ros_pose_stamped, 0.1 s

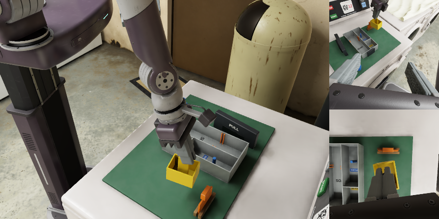R 508 -296 153, 33 -3 -95, -14 -99 -1, 5. L 275 60 316, 32 -75 -58, -93 -37 -4, 94. Camera 577 -749 680, -21 74 -64, 96 27 0
right_pose: {position: {x: 0.5081, y: -0.2963, z: 0.1530}, orientation: {x: 0.984, y: -0.070, z: 0.166, w: 0.006}}
right_gripper: {position: 0.0049}
left_pose: {position: {x: 0.2750, y: 0.0596, z: 0.3155}, orientation: {x: 0.729, y: -0.507, z: 0.389, w: 0.245}}
left_gripper: {position: 0.0940}

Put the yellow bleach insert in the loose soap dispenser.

right_pose: {position: {x: 0.5050, y: -0.2811, z: 0.1539}, orientation: {x: 0.983, y: -0.081, z: 0.165, w: 0.007}}
right_gripper: {position: 0.0000}
left_pose: {position: {x: 0.2749, y: 0.0593, z: 0.3156}, orientation: {x: 0.729, y: -0.507, z: 0.390, w: 0.245}}
